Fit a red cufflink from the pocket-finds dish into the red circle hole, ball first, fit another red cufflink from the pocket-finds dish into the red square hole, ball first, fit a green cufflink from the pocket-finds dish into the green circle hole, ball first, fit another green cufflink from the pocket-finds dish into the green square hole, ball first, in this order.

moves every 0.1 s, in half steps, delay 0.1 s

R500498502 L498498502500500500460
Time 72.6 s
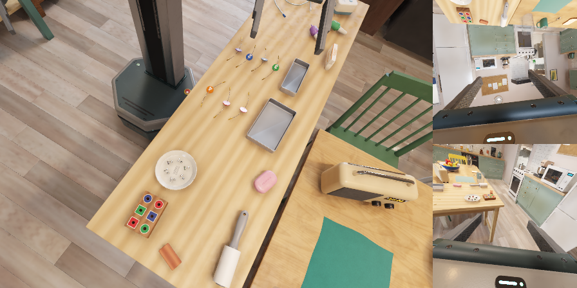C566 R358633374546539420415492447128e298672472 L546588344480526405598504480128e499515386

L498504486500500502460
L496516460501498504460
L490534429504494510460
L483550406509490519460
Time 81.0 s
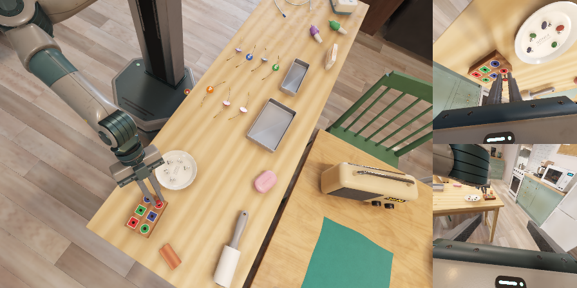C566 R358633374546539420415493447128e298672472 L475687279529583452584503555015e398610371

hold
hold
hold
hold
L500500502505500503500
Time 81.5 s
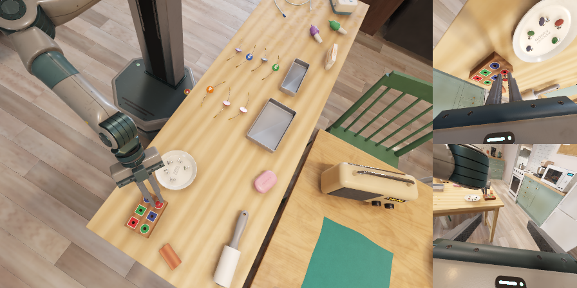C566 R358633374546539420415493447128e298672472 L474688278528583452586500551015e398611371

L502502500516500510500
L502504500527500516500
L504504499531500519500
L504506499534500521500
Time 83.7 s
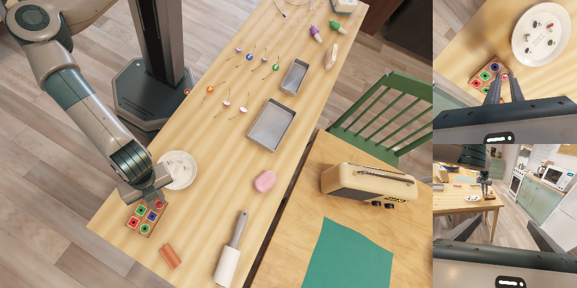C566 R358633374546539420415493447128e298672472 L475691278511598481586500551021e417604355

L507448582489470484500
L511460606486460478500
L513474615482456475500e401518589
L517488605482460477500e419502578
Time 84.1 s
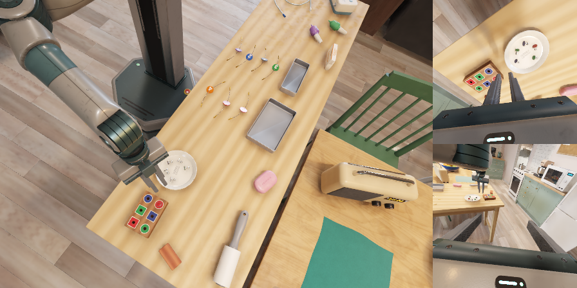C566 R358633374546539420415493447128e298672472 L476683292524594478575497566021e404600365

L519498590485464480500e452444552
L519506580485468482500e479398532
L520514574485470484500e493398519
L524526575483472482500e498430514
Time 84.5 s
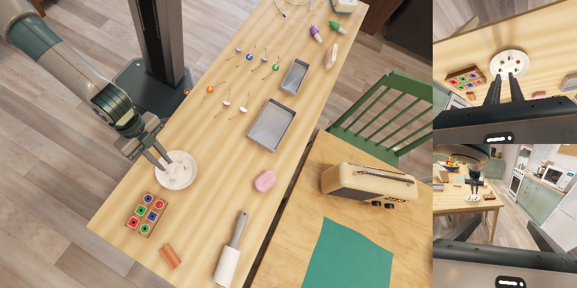C566 R358633374546539420415493447128e298672472 L479683308540588475558497582021e393592376

L528532560486476486500e508466499
L528534536491484491500e512492488
L523526515495492497500e510508486
Le505512491
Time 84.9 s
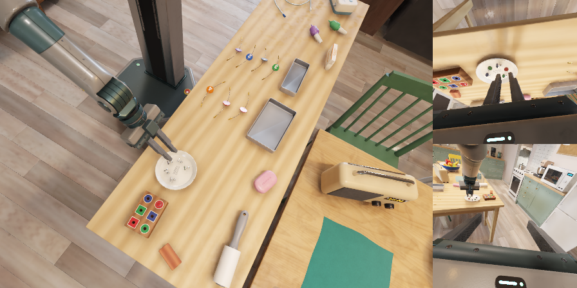C566 R357633374546539420415493447128e298672472 L483688317550582473547500588021e394583377

hold
hold
hold
hold
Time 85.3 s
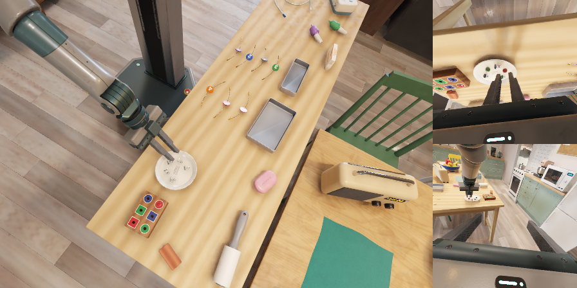C566 R358633374546539420415493447128e298672472 L484689317550582474546500589021e395584376

hold
L503500504
L503500504
hold
L502500502
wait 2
L512512498500500498500
L519526495
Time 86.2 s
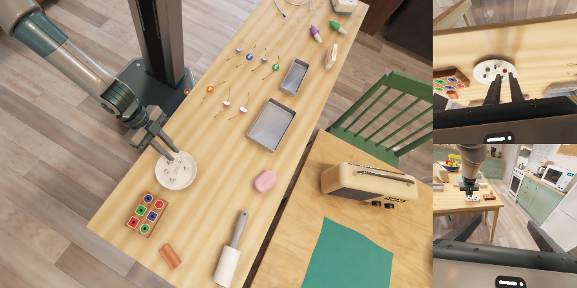C566 R358633374546539420415493447128e298672472 L484689317550582474546500589021e395584375

L523534492
L523532492
L519524495e515522481
L514516498e512514486
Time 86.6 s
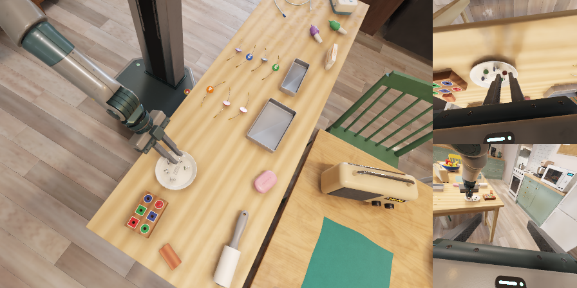C566 R358633374546539420415493447128e298672472 L487694316551582474546500589021e397589372

L508508499498500500500e505504493
Le503504495
hold
L502500502
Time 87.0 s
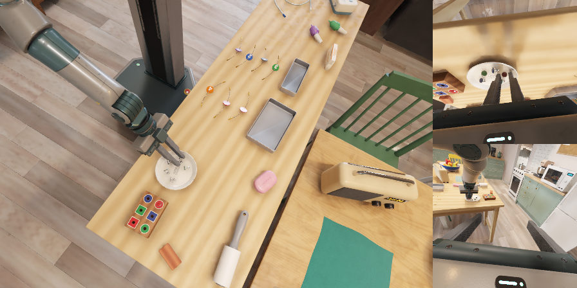C566 R358633374546539420415493447128e298672472 L489697315551582473546500589021e398591371

hold
L502500502500500500479
hold
hold
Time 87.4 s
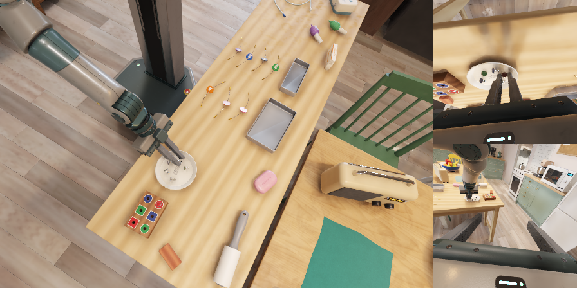C566 R358633374546539420415493447128e298672472 L489697315551582473546500589015e398591371

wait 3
L500476500498498502500
L497452492495494507500
L481436469484482527500
L464438443475470547500
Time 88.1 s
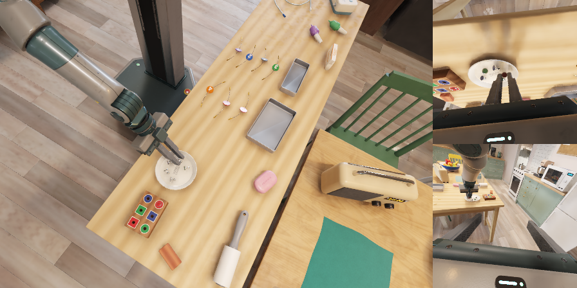C566 R358633374546539420415493447128e298672472 L489694314551582473545502589015e398588371

L455450420469458562500e580398459
L449466411468452568500e596408452
L447478407473450571500e588442453
L445484408477450573500e572482456
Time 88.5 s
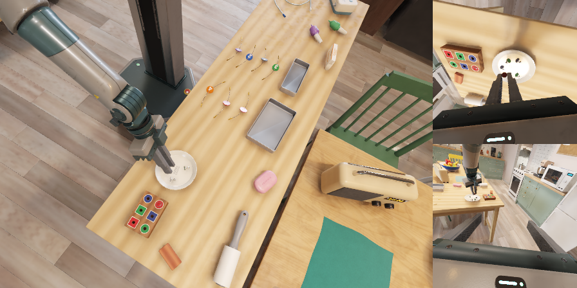C566 R358633374546539420415493447128e298672472 L482685304533589469523524594015e410571365

L443490408484450576500e563514453
L443496410490448577500e563528451
L445502410496448576500e567540449
L445506412500450575500e575546447
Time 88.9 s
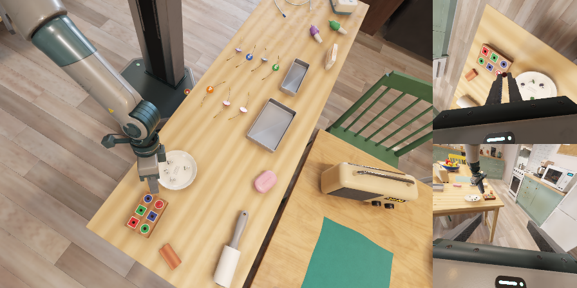C566 R358633374546539420415493447128e298672472 L471683286499593463473536589015e422569357

L450512417506454572500e573560450
L455516424507460566500e566570455
L466524443508470551500e547576466
L476526461506480536500
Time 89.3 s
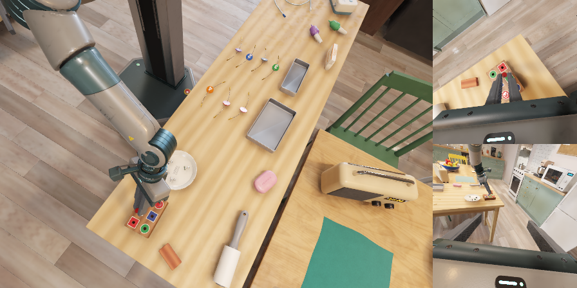C566 R358633374546539420415493447128e298672472 L462685270470587461437513576015e434578349

L485520480503488520500
L493508493
hold
hold
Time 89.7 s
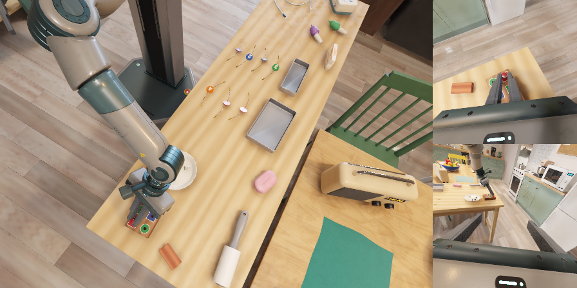C566 R358633374546539420415493447128e298672472 L458689265460583460429499570015e439585346

hold
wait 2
L498496502
L496496503
hold
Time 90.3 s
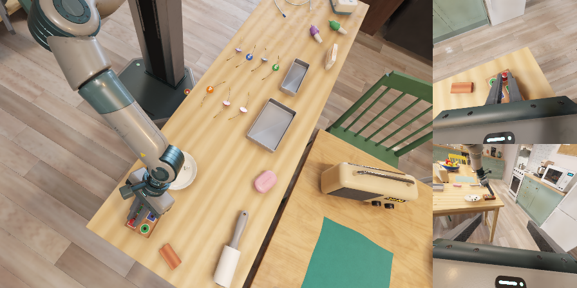C566 R358633374546539420415493447128e298672472 L458689265460583460429500570015e439585346

hold
hold
L500498502502500498500
L500500502509502491500
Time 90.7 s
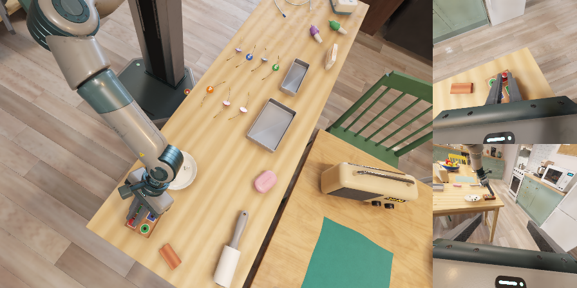C566 R358633374546539420415493447128e298672472 L458689265460583460429500570015e439585346

L500502502519502481500
L500504500524500474500
L500504500526500472500
L498506500526500472500
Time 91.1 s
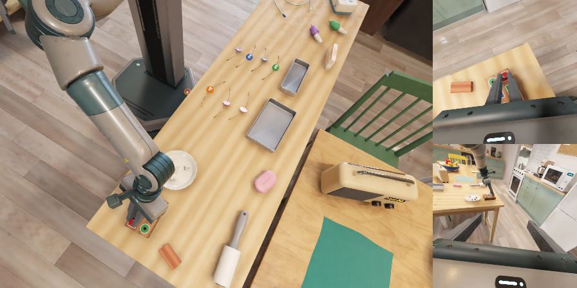C566 R358633374546539420415493447128e298672472 L458689265470591470429500571015e436587347

L500506500524500474500
L500506502519500479500
L500508502512500486500
L500508502507500493500
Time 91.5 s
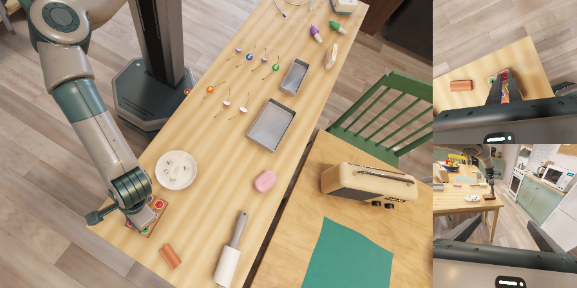C566 R358633374546539420415493447128e298672472 L458691264484597483429501571015e433594347

L500506502
hold
hold
hold
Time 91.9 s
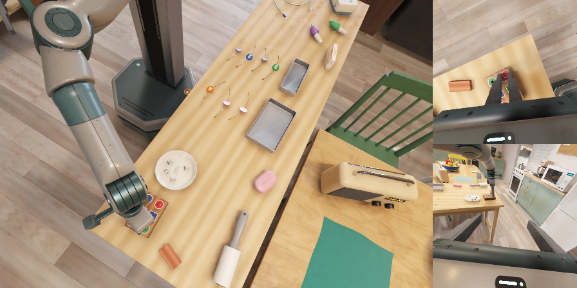C566 R358633374546539420415493447128e298672472 L458692264486598486429500571015e433596347

L500498502500500500510
L500498502500500500506
hold
hold
hold
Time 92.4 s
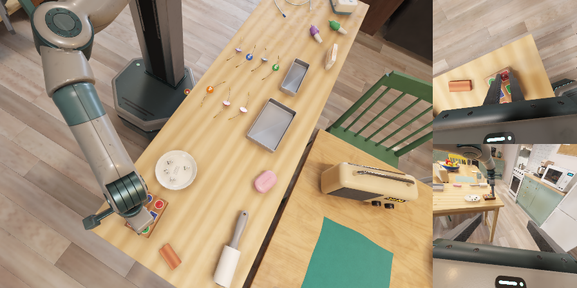C566 R358633374546539420415493447128e298672472 L458692264486598486429500571021e433596347

hold
L503480508502502498500
L509462519503504493500
L523448545507512479500
L540448573512522464500
L553458593519530452500
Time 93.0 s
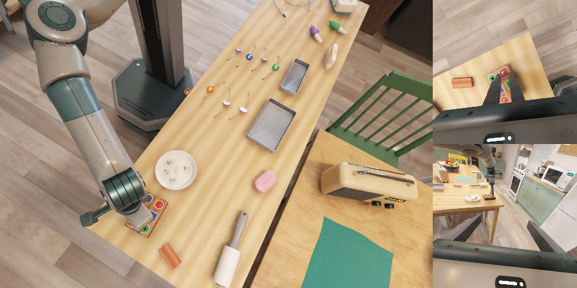C566 R358633374546539420415493447128e298672472 L459687267490599488431502573021e430593348

L561470604524532448500
L568484607530532447500
L572496608532532446500e432546541
L574508608534532450500e441556538
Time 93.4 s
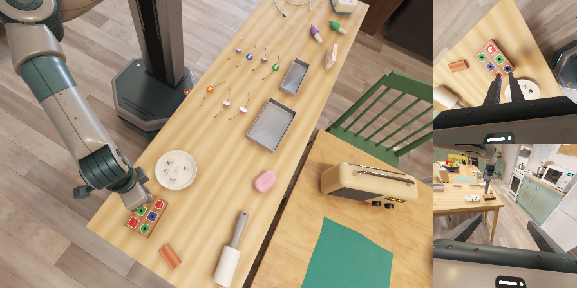C566 R358633374546539420415493447128e298672472 L469682284519598499448511585021e416593356

L575516603535528454500e451562536
L571526590532524460500
L564532571525518470500
L551534551517512479500
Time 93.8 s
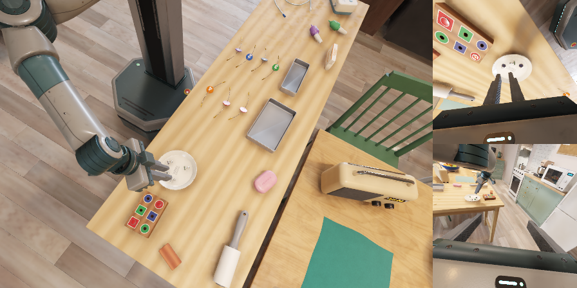C566 R358633374546539420415493447128e298672472 L482684302546588512467505594021e407602363

L538530532510506488500
L521518515
hold
hold
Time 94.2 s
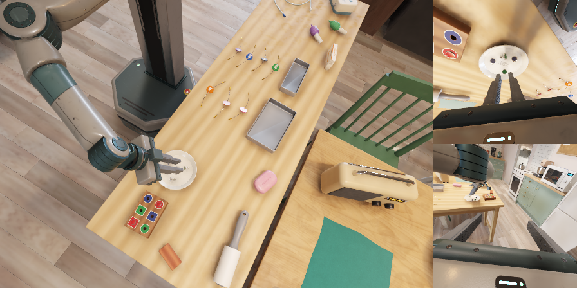C566 R358633374546539420415493447128e298672472 L489690308555582516472500596021e405610364

hold
L511512504
L519524507
L526532508
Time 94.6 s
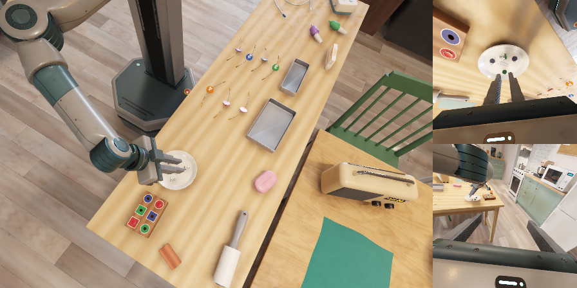C566 R358633374546539420415493447128e298672472 L490691308555582516472500596021e406610364

L524532508500502500500
L517524507
L513516506
hold
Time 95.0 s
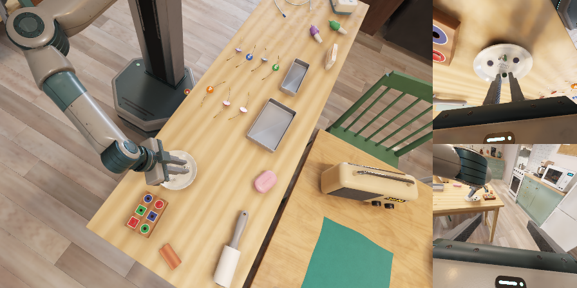C566 R358633374546539420415493447128e298672472 L494696309555582516473500596021e408614363

L505504503
hold
L502500502500500500479
hold
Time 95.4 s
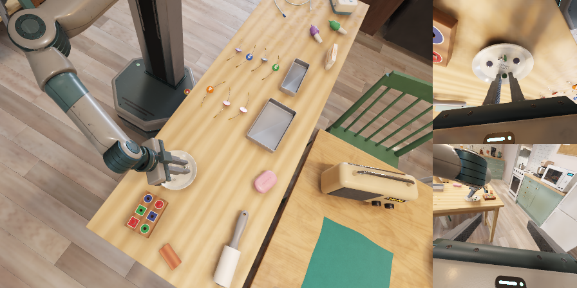C566 R358633374546539420415493447128e298672472 L495697310555582516473500596021e408615363

hold
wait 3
L500476500498498500500
L495454493495498505500
L481436469482494517500
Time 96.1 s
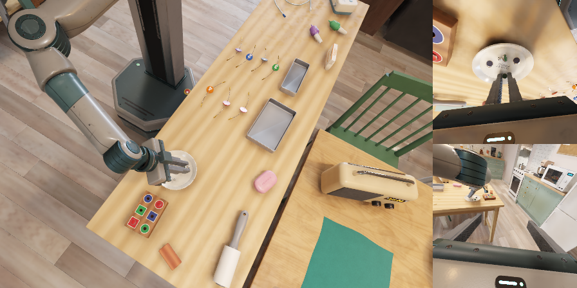C566 R358633374546539420415493447128e298672472 L495697310555582516473500596015e408615363

L466436443471488531500e522402474
L457446424462482543500e539392467
L453460412460480551500
L451474409458480555500
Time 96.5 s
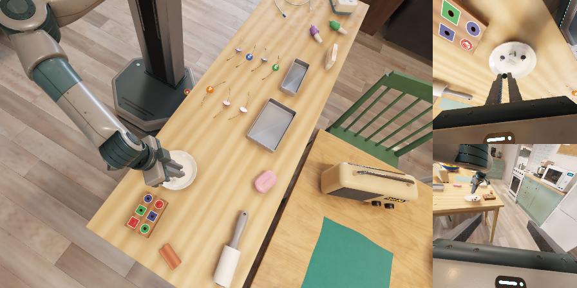C566 R358633374546539420415493447128e298672472 L490686301541591506466509593015e410599360

L448482407460480555500
L449490409463478557500
L449494409465478558500
L449500409467478562500
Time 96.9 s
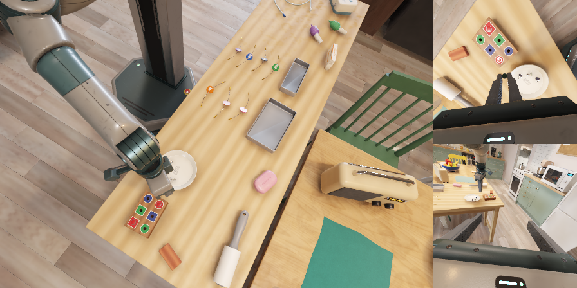C566 R358633374546539420415493447128e298672472 L480683285510599487450517585015e422585353

L449504409469480562500
L452510417475482559500
L458514426478484554500
L469520444485488543500
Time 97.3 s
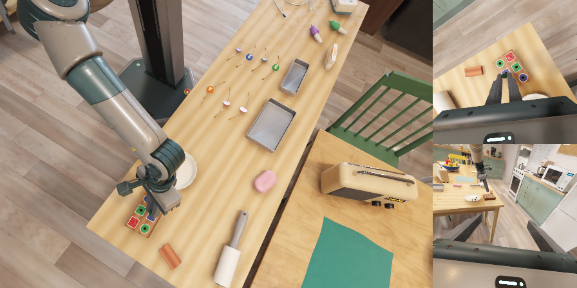C566 R358633374546539420415493447128e298672472 L471684268477592469434509575015e438581347

L480522463489492530500
L489516482e523530490
L495508495497498507500
hold
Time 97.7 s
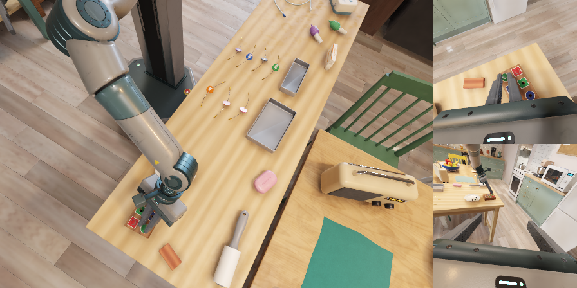C566 R358633374546539420415493447128e298672472 L467688260461583460429500570015e448585343

L498498502
hold
L500498502502500498500
L500500502508500489500
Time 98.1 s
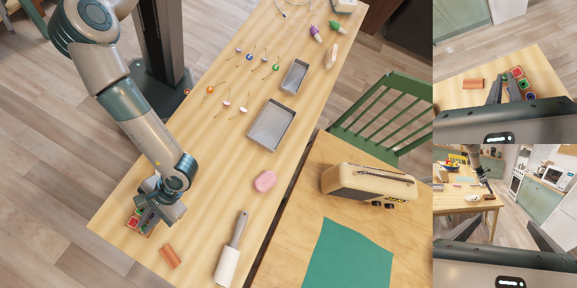C566 R358633374546539420415493447128e298672472 L467688260460583460429500570015e448586343

L498502502519500481500
L496504501526500473500
L496506503528500471500
L498508502526500472500
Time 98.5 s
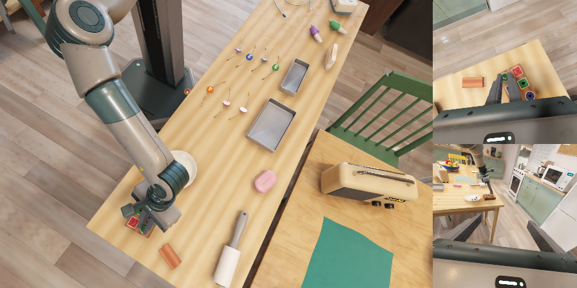C566 R358633374546539420415493447128e298672472 L466689260470591470429500570015e445589343

L500508500522500476500
L498508500519500481500
L500508502514500486500
L500508502
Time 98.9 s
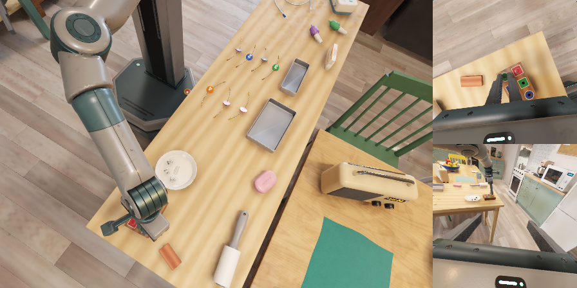C566 R358633374546539420415493447128e298672472 L466691259484597484429500570015e443596344

L501508504
hold
hold
hold
